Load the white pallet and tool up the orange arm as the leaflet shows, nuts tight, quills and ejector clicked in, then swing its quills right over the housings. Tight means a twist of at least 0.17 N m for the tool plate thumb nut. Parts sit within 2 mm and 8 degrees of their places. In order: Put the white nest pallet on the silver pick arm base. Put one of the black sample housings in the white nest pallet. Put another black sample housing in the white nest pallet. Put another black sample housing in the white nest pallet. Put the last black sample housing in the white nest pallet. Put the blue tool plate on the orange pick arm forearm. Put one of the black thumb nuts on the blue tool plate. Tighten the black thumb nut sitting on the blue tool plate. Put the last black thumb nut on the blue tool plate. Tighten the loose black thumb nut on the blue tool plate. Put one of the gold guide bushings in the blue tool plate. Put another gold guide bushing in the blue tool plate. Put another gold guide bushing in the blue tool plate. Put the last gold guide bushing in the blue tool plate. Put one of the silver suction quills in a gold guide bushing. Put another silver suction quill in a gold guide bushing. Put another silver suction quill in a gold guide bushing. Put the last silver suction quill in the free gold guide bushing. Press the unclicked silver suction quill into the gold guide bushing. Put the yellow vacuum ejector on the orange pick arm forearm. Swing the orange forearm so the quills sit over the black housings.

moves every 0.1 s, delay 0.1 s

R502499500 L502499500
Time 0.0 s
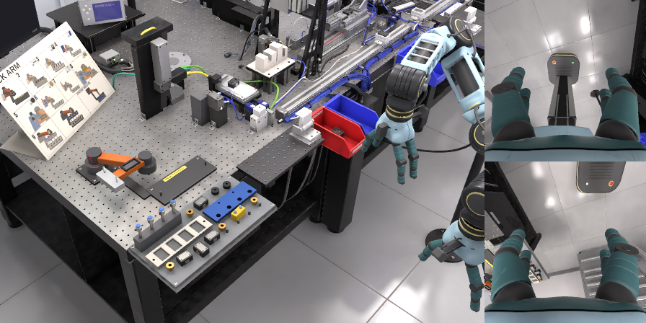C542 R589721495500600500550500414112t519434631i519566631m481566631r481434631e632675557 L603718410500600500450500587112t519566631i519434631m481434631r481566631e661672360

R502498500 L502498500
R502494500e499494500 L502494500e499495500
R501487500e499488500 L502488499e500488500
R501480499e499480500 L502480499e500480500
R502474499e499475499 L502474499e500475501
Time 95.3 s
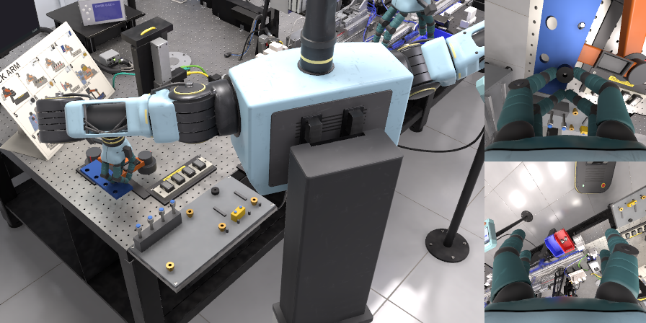C542 R602672554500600500405500470112t519434631i519566631m481566631r481434631e653628498 L416768532500600500552500585018t519516631i519483631m481494628r481506627e412669469

L491499492500575500500e499496497
L489499494500575500500
L489499496500575500500t499489496i501518492
L488499499500576500500
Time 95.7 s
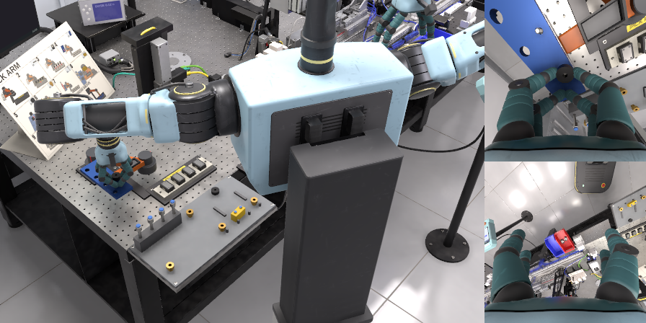C542 R602672554500600500405500470112t519434631i519566631m481566631r481434631e653628498 L413768530500600500598500518018t519516631i519483631m481494628r481506627e411668467

L489499502500576500500
L490499504500576500500
L491499506500574500500
L493499506500566500500e501498510
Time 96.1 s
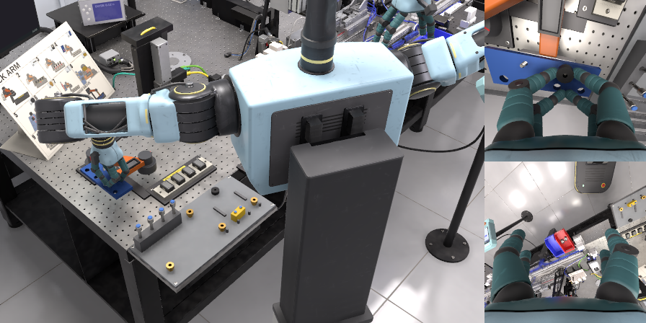C542 R602672554500600500405500470112t519434631i519566631m481566631r481434631e653628498 L410768531500600500578500438018t518517631i519483631m481494628r481506627e411668468

L495499506500555500500e501498509
L497499504501536500500
L498499502501519500500
hold
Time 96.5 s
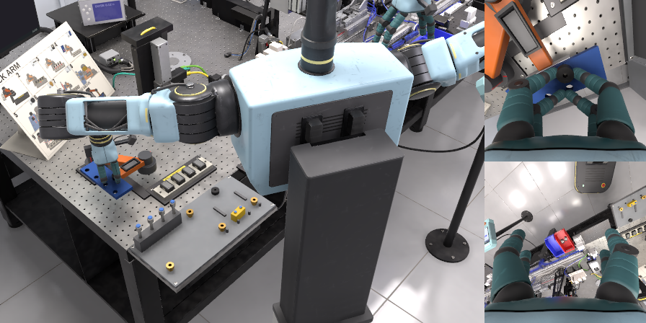C542 R602672554500600500405500470112t519434631i519566631m481566631r481434631e653628498 L408768533500600500532500405018t518517631i519483631m481494628r481506627e412668470

L499499499500502500500
hold
hold
hold
Lt500494498i500509497m500503499r500497499
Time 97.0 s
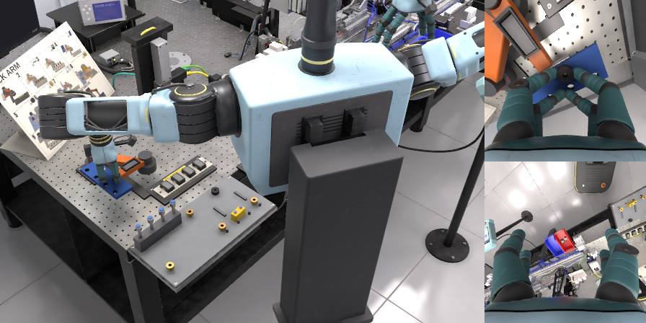C542 R602672554500600500405500470112t519434631i519566631m481566631r481434631e653628498 L408768533500600500528500404018t519517631i519482631m481494628r481507628e412668471

Lt500499500i500499500m500499500r500499500
Lt500502500i500498500m500498500r500502500
Lt500504500i500496500m500496500r500504500
Lt500506500i500494500m500490501r500510501
Lt500506500m500488502r500512502
Lt500502500i500498500m500489503r500511503
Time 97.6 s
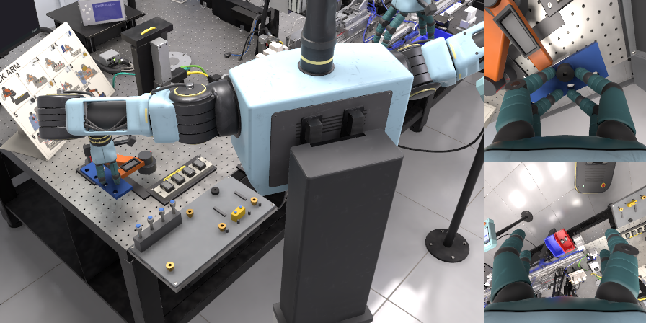C542 R602672554500600500405500470112t519434631i519566631m481566631r481434631e653628498 L408768533500600500528500404029t519522631i519477631m481487629r481513628e412668471

Lm500493502
L503499499500492500500i500501500m500495501r500504501
L506499498500479500500r500503501
L509499498500461500500
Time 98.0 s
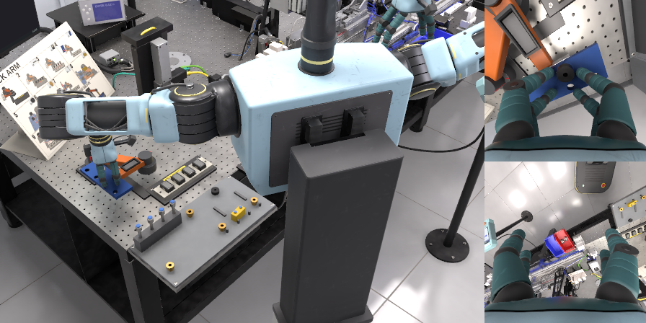C542 R602672554500600500405500470112t519434631i519566631m481566631r481434631e653628498 L408768533500600500532500405031t519523631i519476631m481478631r481521631e412668471

L510500499500445500500
L510500499500434500500
L508499499500428500500
L506499498500425500500
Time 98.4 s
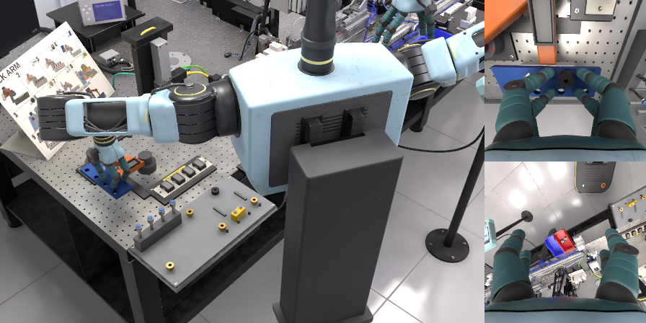C542 R602672554500600500405500470112t519434631i519566631m481566631r481434631e653628498 L411768533500600500580500440030t519523631i519477631m481477631r481523631e412669470

L505499498500425500500e500499500
L505499499500425501500e500498502
L505500500500425501500
L505500501500424501500
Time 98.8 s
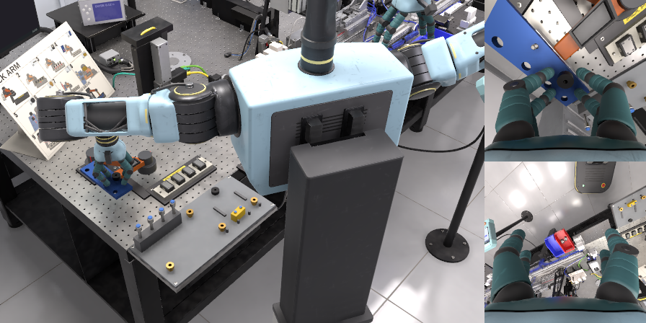C542 R602672554500600500405500470112t519434631i519566631m481566631r481434631e653628498 L413768533500600500598500520030t519523631i519477631m481477631r481523631e411669470

L504500502500424500500
L503499502500424500500
L502499503500425500500
L502499503500425500500
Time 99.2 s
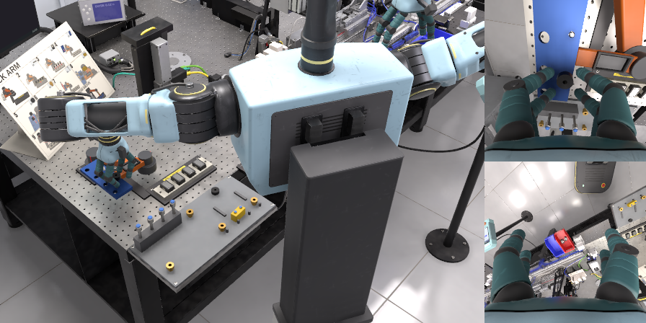C542 R602672554500600500405500470112t519434631i519566631m481566631r481434631e653628498 L414768534500600500550500587030t519523631i519477631m481477631r481523631e412669470

L501500503500425500500e501500505
L500500503500424501500
L499499503500424501500
L499499503500425501500
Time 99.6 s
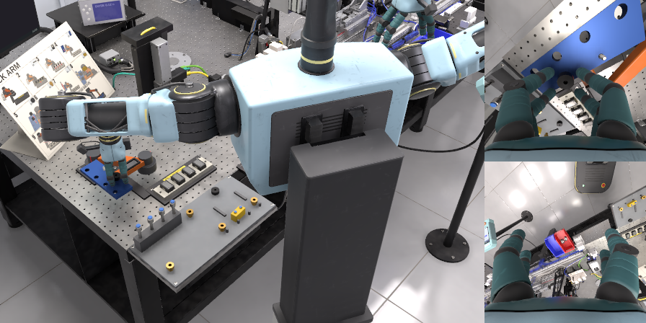C542 R602672554500600500405500470112t519434631i519566631m481566631r481434631e653628498 L414768535500600500468500595030t519523631i519477631m481477631r481523631e412670471

L498499503500425500500
L497500502500425500500
L496500501500424500500
L496500499500424500500e500499502
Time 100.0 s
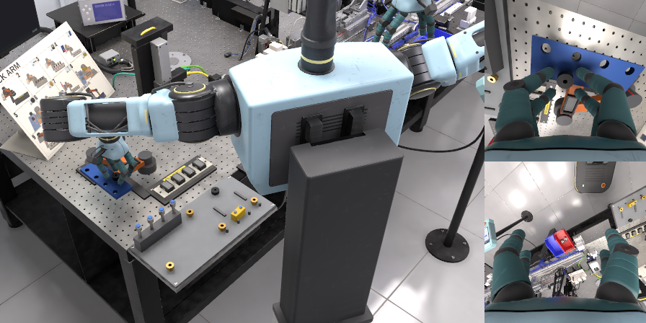C542 R602672554500600500405500470112t519434631i519566631m481566631r481434631e653628498 L413768536500600500413500549030t519523631i519477631m481477631r481523631e412670472

L496499499500425500500
L495499499500425501500
L493499500500425501500
L491499500500429500500
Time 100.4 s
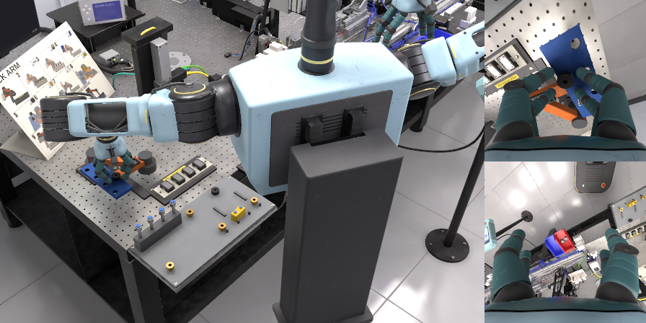C542 R602672554500600500405500470112t519434631i519566631m481566631r481434631e653628498 L412768536500600500406500467030t519523631i519477631m481477631r481523631e412670472

L490500499500439500500
L491499499500455500500t500488500i500512500m500511500r500488500
L495500499500473500500m500512500
Lt500498499i500503499m500502499r500497499
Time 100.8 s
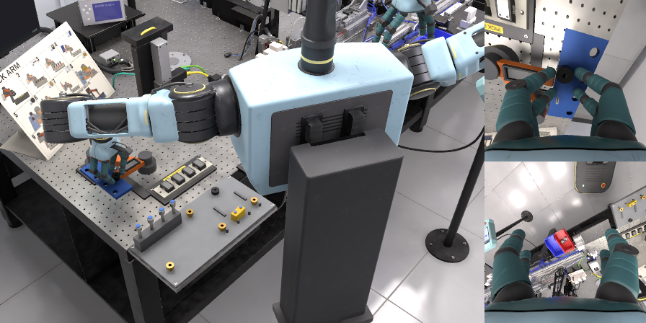C542 R602672554500600500405500470112t519434631i519566631m481566631r481434631e653628498 L409768536500600499450500413026t519521631i519479631m481479631r481521631e412671472

Lt500496497i500507497m500504498r500495497
Lt500492496i500513494m500509496r500491495
Lt500489496i500516493m500513495r500487494
L501499500501508500500i500515494
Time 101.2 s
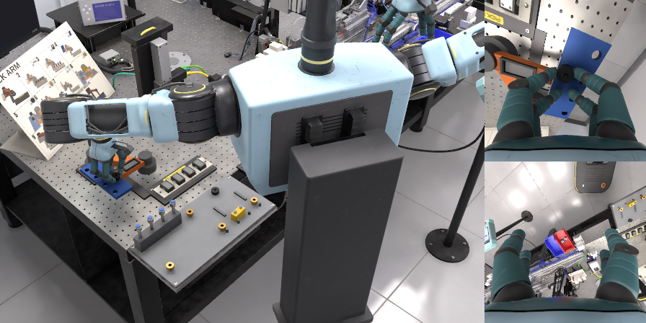C542 R602672554500600500405500470112t519434631i519566631m481566631r481434631e653628498 L408768536500600499460500408019t519517631i519483631m481490629r481509628e412671472

L502498502501521500500t500488496i500516494m500506497
L504499504500539500500r500495498
L506499506500555500500t500489496e502499508
L509499506500566500500e502499508
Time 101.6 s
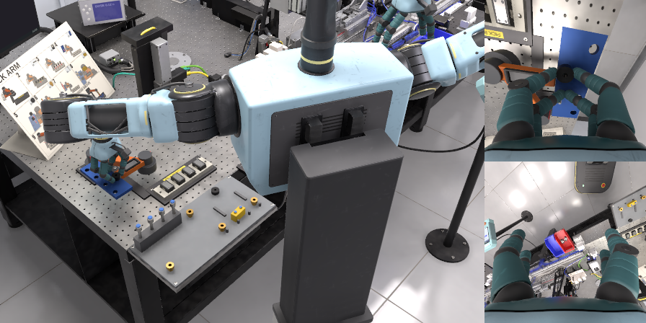C542 R602672554500600500405500470112t519434631i519566631m481566631r481434631e653628498 L409768537500600500438500422018t519516631i519483631m481493627r481506627e412672472

L511499505500572500500e501497507
L512499503500574500500
L512499501500575500500
L513499498500575500500
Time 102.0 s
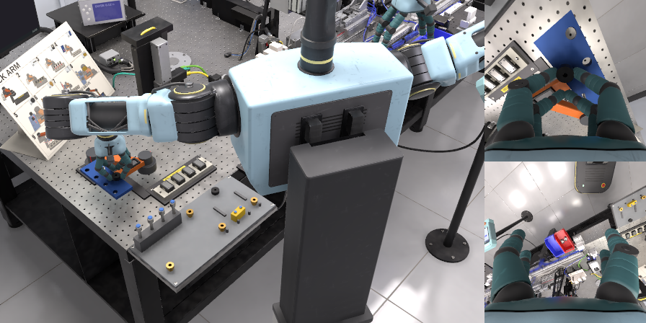C542 R601672554500600500405500470112t519434631i519566631m481566631r481434631e653628498 L412768539500600500401500490018t519517631i519483631m481493627r481506627e413671474

L512499496500576500500
L511499493500576500500
L510499491500575500500
L508499489500575500500e498495494
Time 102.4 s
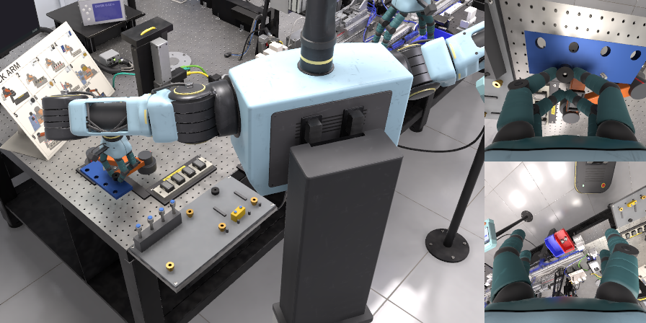C542 R601672554500600500405500470112t519434631i519566631m481566631r481434631e653628498 L415768538500600500427500568018t519517631i519483631m481493627r481506627e413671474

L505499488500575500500
L503499487500575499500
L501499487500575499500
L498499487500575500500
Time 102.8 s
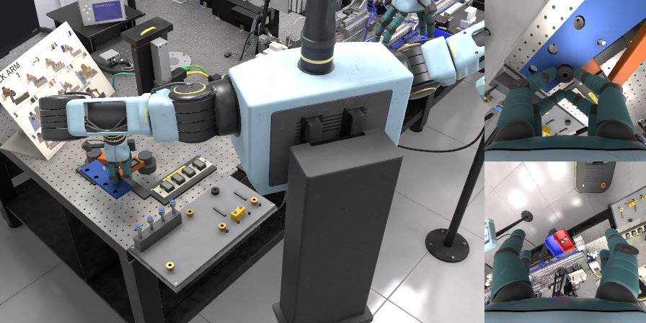C542 R602672554500600500405500470112t519434631i519566631m481566631r481434631e653628498 L417768534500600500502500600018t519517631i519483631m481493627r481506627e412670471

L496499488500575500500
L493499489500575500500
L491499491500576500500e499496496
L490499493500576500500e499495498
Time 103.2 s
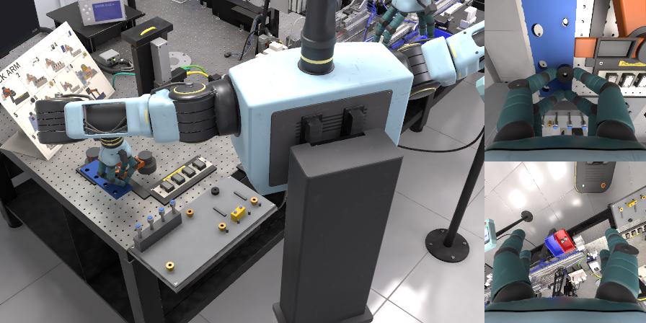C542 R602672554500600500405500470112t519434631i519566631m481566631r481434631e653628498 L415768531500600500576500565018t519517631i519483631m481493627r481506627e411669468

L489499495500576500500
L489499498500575500500
L488499501500575500500
L489499503500575500500
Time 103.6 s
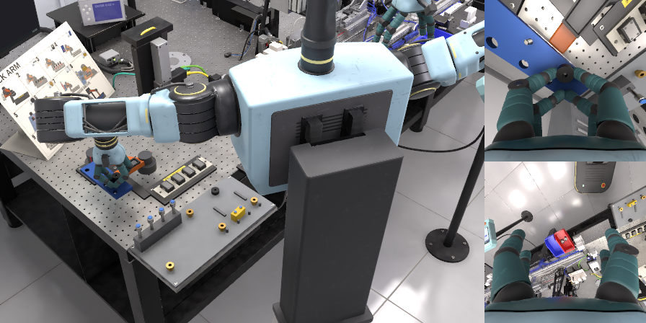C542 R602672554500600500405500470112t519434631i519566631m481566631r481434631e653628498 L412768530500600500599500486018t519517631i519483631m481493627r481506627e411668468

L490499505500575500500
L492499506501570500500
L494499507501562500500
L496499506500546500500e501500508
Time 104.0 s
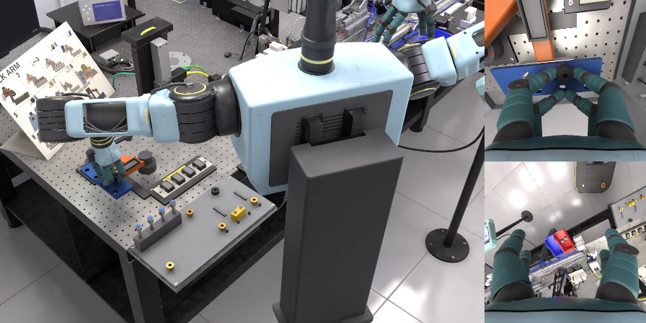C542 R602672554500600500405500470112t519434631i519566631m481566631r481434631e653628498 L409768532500600500558500419018t519517631i519483631m481493627r481506627e411669469

L498499503500527500500e501499506
hold
hold
hold
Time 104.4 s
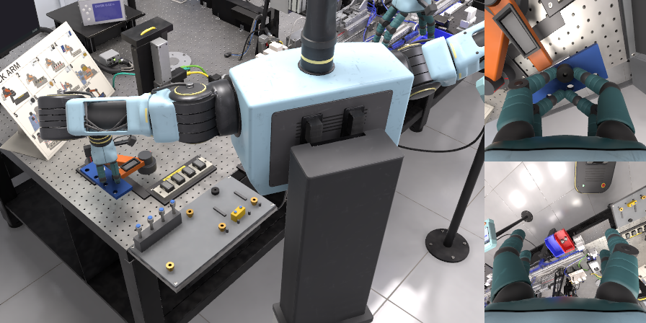C542 R602672554500600500405500470112t519434631i519566631m481566631r481434631e653628498 L408768533500600500530500405018t519517631i519483631m481493627r481506627e412669471

hold
Lt500492498i501513496m500504499r500496499
Lt500497500i500504499m500501500r500499500
Lt500501500i500499500m500499500r500501500
Lt500503500i500497500m500497500r500503500
Lt500505499i500495500m500495500r500505500
Lt500506500i500495500m500490502r500511502
Lt500503500i500497500m500489503r500512503
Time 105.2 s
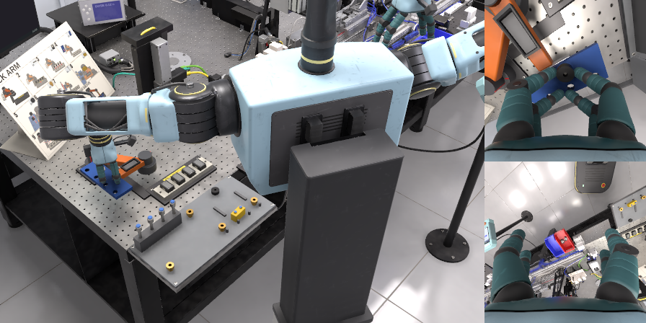C542 R602672554500600500405500470112t519434631i519566631m481566631r481434631e653628498 L408768533500600500530500405024t519520631i519480631m481490628r481508627e412668471

Lm500491503r500510503
L501499499500498500500m500494502r500507502
L504499499500486500500m500496501
L507499498500471500500r500503501
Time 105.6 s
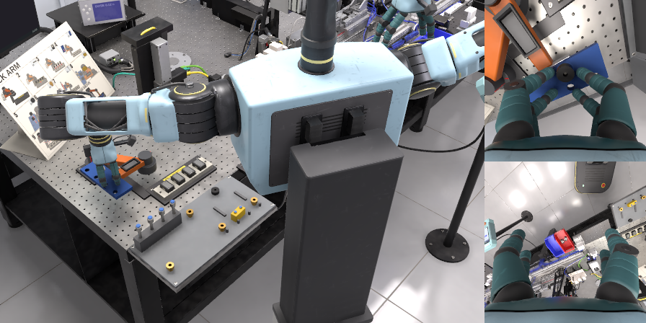C542 R602672554500600500405500470112t519434631i519566631m481566631r481434631e653628498 L408768533500600500530500405030t519523631i519477631m481480631r481520630e412668471

L510500498500453500500
L511500499500439501500
L509499499500430501500e500499501
L507499499500426500500e500498501
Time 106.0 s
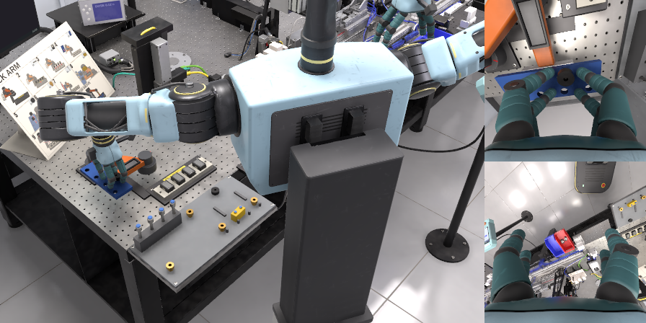C542 R602672554500600500405500470112t519434631i519566631m481566631r481434631e653628498 L410768533500600500567500426030t519523631i519477631m481478631r481523631e412669470

L506499499501425500500
L505500499500425500500
L505500499500425500500
L504499500500424500500
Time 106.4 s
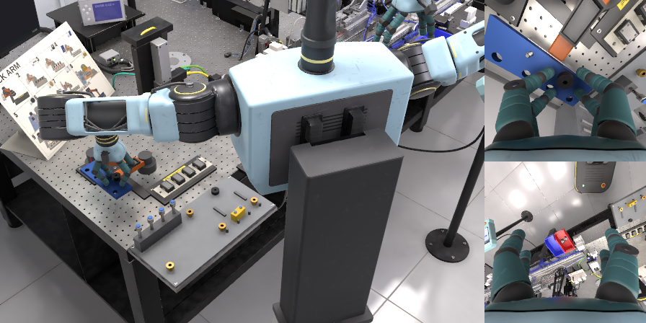C542 R602672554500600500405500470112t519434631i519566631m481566631r481434631e653628498 L412768533500600500600500500030t519523631i519477631m481478631r481523631e412668470

L504499501500424501500
L504499502500424501500
L503500503500425500500e501501505
L502499503500425500500
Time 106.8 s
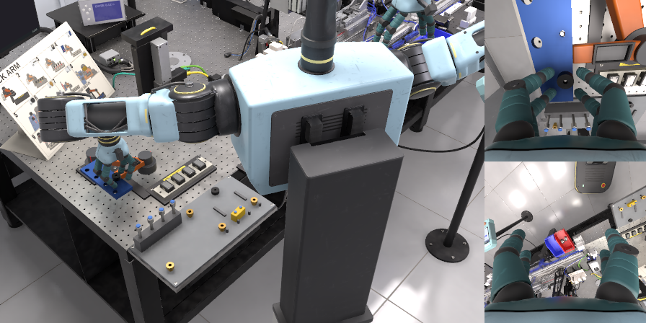C542 R602672554500600500405500470112t519434631i519566631m481566631r481434631e653628498 L414768533500600500566500575030t519523631i519477631m481478631r481523631e412669470

L501499503500425500500
L501499504500425500500
L500500503500424501500
L499500503500424501500e501501506
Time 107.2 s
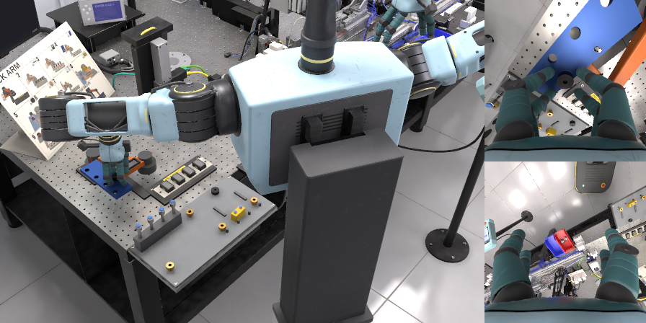C542 R602672554500600500405500470112t519434631i519566631m481566631r481434631e653627498 L414768535500600500488500599030t519523631i519477631m481478631r481523631e412670471

L498500502500424500500
L497499502500425500500
L496499501500425500500
L496499500500425500500
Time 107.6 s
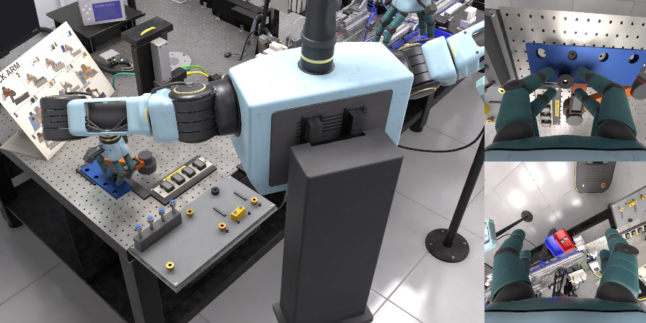C542 R602672554500600500405500470112t519434631i519566631m481566631r481434631e653628498 L413768536500600500417500556030t519523631i519477631m481478631r481523631e412670472

L496499499500425500500
L496500499500424500500e500500501
L494500500500424500500e500498502
L492499501500426501500
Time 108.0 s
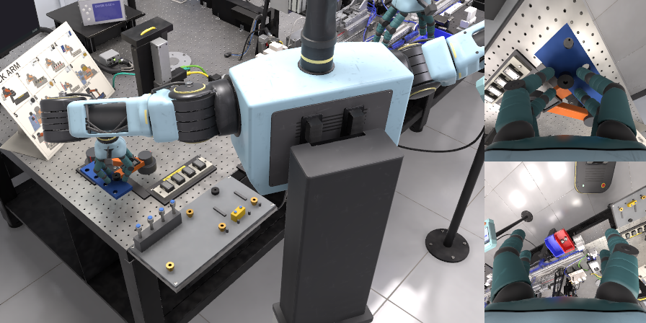C542 R602672554500600500405500470112t519434631i519566631m481566631r481434631e653628498 L412768536500600500403500476030t519523631i519477631m481478631r481523631e412671472

L490499500500434500500
L491499499500446500500t500494500i500506500m500506500r500494500
L493500499500464500500t500488500i500512500m500511500r500488500
Lt500495500i500504500m500504500r500496500
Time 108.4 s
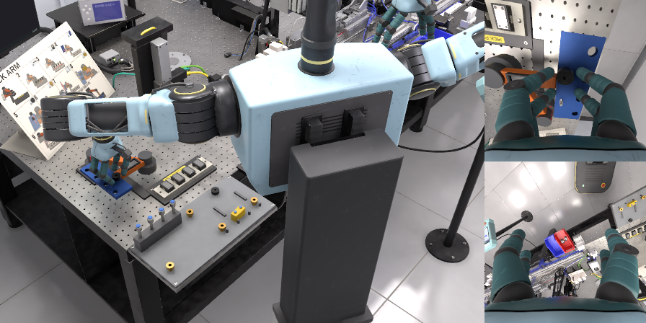C542 R602672554500600500405500470112t519434631i519566631m481566631r481434631e653628498 L409768536500600500447500415028t519522631i519478631m481478631r481522631e412671472

Lt500497499i500506498m500506498r500494498
Lt500494497i500512495m500509496r500491496
Lt500490496i500516493m500513494r500486494
L500499500500502500500r500489495
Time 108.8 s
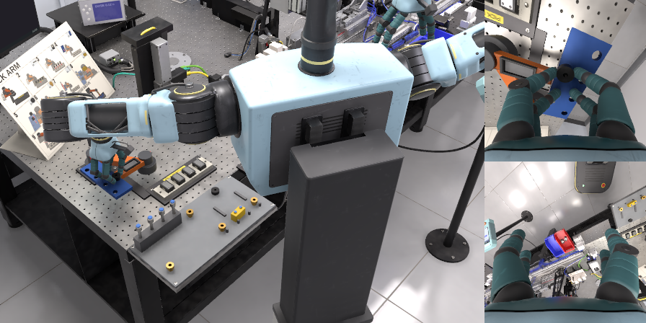C542 R602672554500600500405500470112t519434631i519566631m481566631r481434631e653628498 L408768536500600500461500408019t519518631i519483631m481487630r481513630e412671472

L501499501500514500500t500488496i500516494m500508497r500492497
L503499503500529500500
L505499505500547500500
L507499506500561500500t499489496
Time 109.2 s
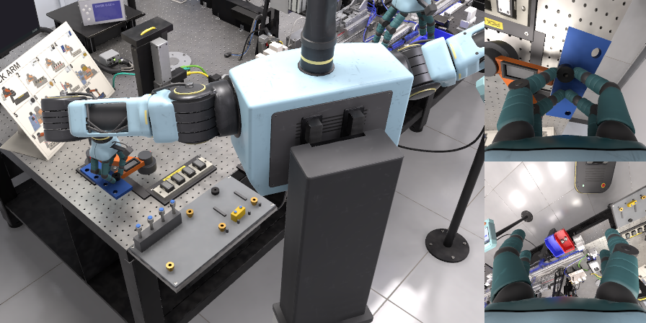C542 R602672554500600500405500470112t519434631i519566631m481566631r481434631e653628498 L408768537500600499450500413018t519517631i519483631m481494627r481506627e412671473

L509499505501569500500
L511499504501573500500e501498505
L512499502500574500500
L512499500500574500500
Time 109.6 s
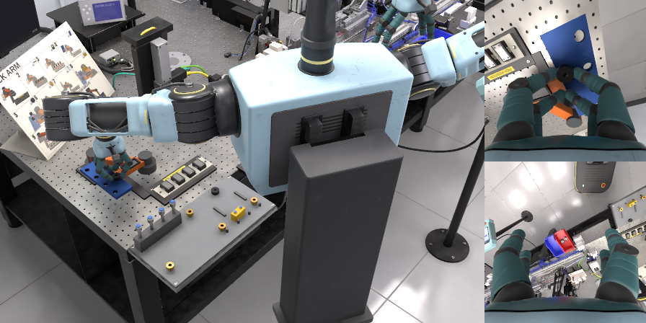C542 R602672554500600500405500470112t519434631i519566631m481566631r481434631e653628498 L411768539500600500405500468018t519517631i519483631m481494627r481506628e413671474

L512499497500575500500
L512499495500575500500
L510499493500575500500
L509499491500574500500
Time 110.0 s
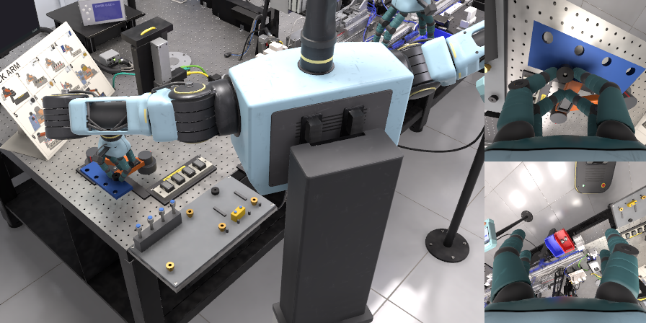C542 R601672554500600500405500470112t519434631i519566631m481566631r481434631e653628498 L414768538500600500413500549018t519517631i519483631m481494627r481506628e413671474

L507499489500574500500e498496496
L505499488500574500500
L502499488500575500500
L500499487500575500500
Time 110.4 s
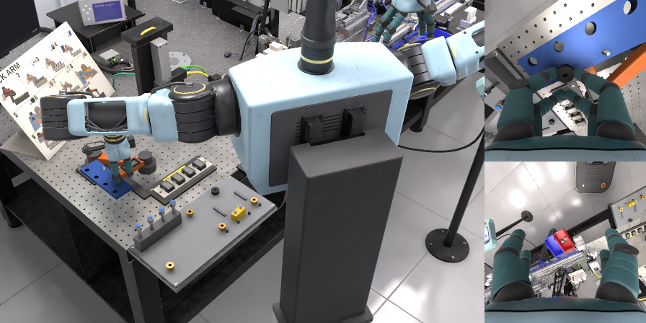C542 R601672554500600500405500470112t519434631i519566631m481566631r481434631e653628498 L417768535500600500477500597018t518517631i519483631m481494627r481506628e412670472

L498499488499575500500
L496499489499573500500
L495499491500565500500
L495499493500554500500
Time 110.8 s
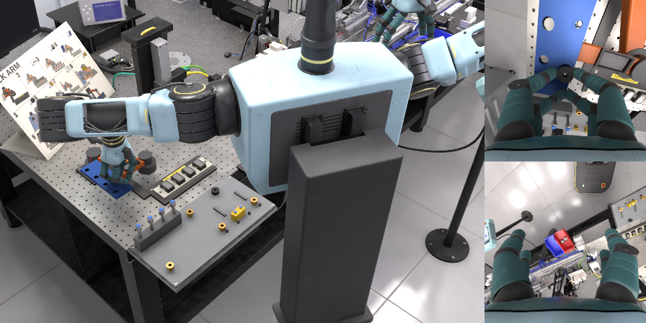C542 R602672554500600500405500470112t519434631i519566631m481566631r481434631e653628498 L416768532500600500557500582018t519517631i519483631m481494627r481506628e412669469

L496499495500536500500
Li499517493
hold
hold
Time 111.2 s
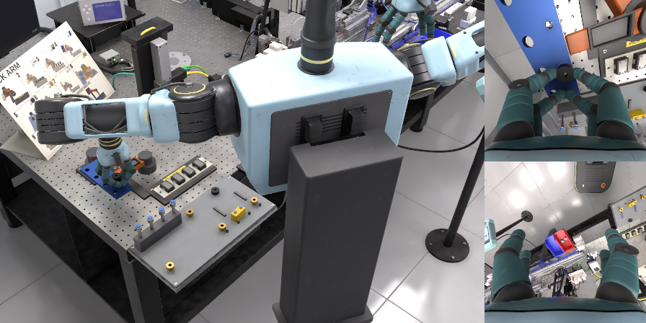C542 R601672554500600500405500470112t519434631i519566631m481566631r481434631e653628498 L414768530500600500589500546018t519517631i519483631m481494627r481506628e411669468

hold
hold
hold
L498499498500519500500t500487495i499521491m500509495r500491495e500498502
L495499498500534500500t500480491i499531484m500519489r500481489
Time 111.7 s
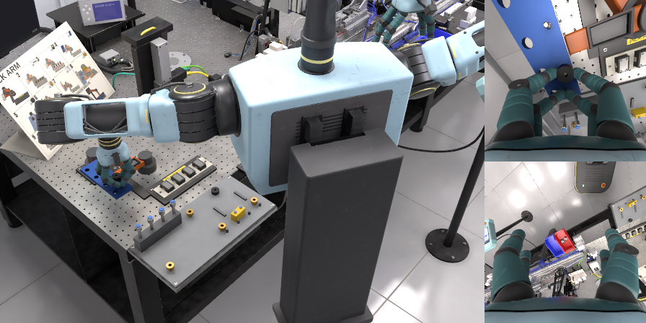C542 R602672554500600500405500470112t519434631i519566631m481566631r481434631e653628498 L414768530500600500589500545018t519517631i519483631m481494627r481506628e411669468

L495499498500533500500t500478489i499534481m500522486r500478486
L497499499500521500500t499477489i499535480r500478486
Li499534480
Li499534480
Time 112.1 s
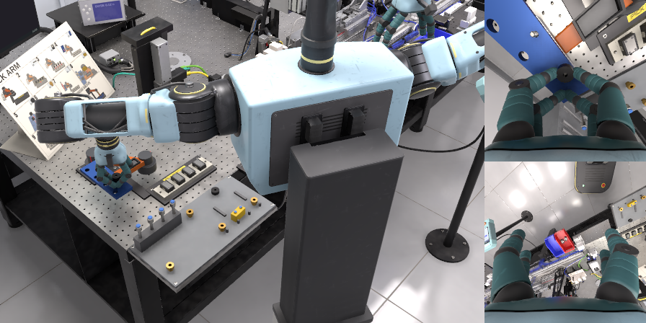C542 R602672554500600500405500470112t519434631i519566631m481566631r481434631e653628498 L413768530500600500599500515017t519516630i519483631m481495627r481505627e411668468

hold
hold
L498499499501514500500t500476488i499537477m500524484r500476483
L496499499501525500500t500475487i499538476m500525483r500475482
